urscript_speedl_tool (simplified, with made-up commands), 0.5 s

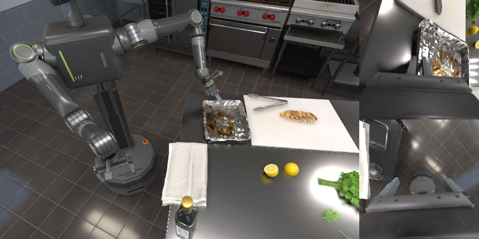R -260 747 394, 0 100 0, -94 0 -35, 110. L 237 812 889, 58 71 -41, -2 -48 -88, 13. Camera 834, -1 73 68, 100 1 0

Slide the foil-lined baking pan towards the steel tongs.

right: speedl(in_tool([0.000, 0.000, 0.000, 0.00, 0.00, 0.00]), a=5)
right: rq_move(0)
left: speedl(in_tool([-0.030, -0.030, -0.040, 0.00, 0.00, 0.00]), a=5)
left: rq_move(228)
